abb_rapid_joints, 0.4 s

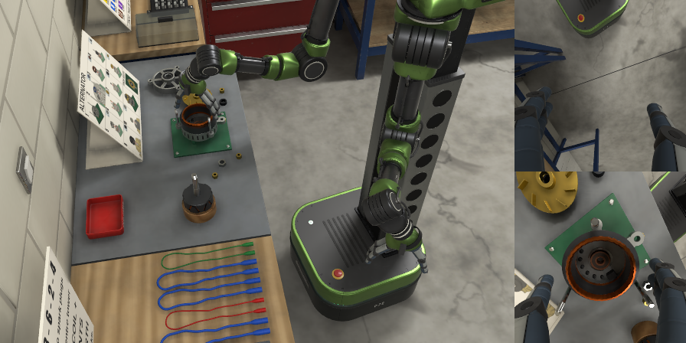R joints 2 6 107 -24 -81 -144, 538 -278 120, -1 1 -100, -76 65 1, 126, tips 0 -75 146, 12 74 147, -12 74 146. L joints 51 -14 124 -42 -106 -101, 198 481 100, 0 0 -100, -81 59 0, 126, tips 0 75 145, 12 -74 147, -12 -74 147. Torso joints 676. Base. Camera 798 1129 1439, -20 -62 -76, -94 34 -3
T_ROB_R: MoveAbsJ [1.8,5.8,106.8,-23.8,-81.1,-144.0], vmax, fine, tool0;
T_ROB_R: g_MoveTo 126.1;
T_ROB_R: Set_thumb [0.0,-75.1,145.7];
T_ROB_R: Set_index [11.5,74.4,146.6];
T_ROB_R: Set_middle [-11.5,74.3,146.4];
T_ROB_L: MoveAbsJ [51.5,-14.3,123.9,-41.9,-106.4,-101.0], vmax, fine, tool0;
T_ROB_L: g_MoveTo 126.1;
T_ROB_L: Set_thumb [0.0,75.2,145.4];
T_ROB_L: Set_index [11.5,-74.1,146.5];
T_ROB_L: Set_middle [-11.5,-74.1,146.5];
Set_torso [675.7];
Set_base [0.0,0.0,0.0];

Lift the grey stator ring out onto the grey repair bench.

T_ROB_R: MoveAbsJ [1.8,4.7,103.5,-24.0,-76.7,-142.3], vmax, fine, tool0;
T_ROB_R: g_MoveTo 122.3;
T_ROB_R: Set_thumb [0.0,-70.6,145.7];
T_ROB_R: Set_index [11.5,69.4,146.6];
T_ROB_R: Set_middle [-11.5,69.3,146.4];
Set_base [0.1,0.1,0.0];
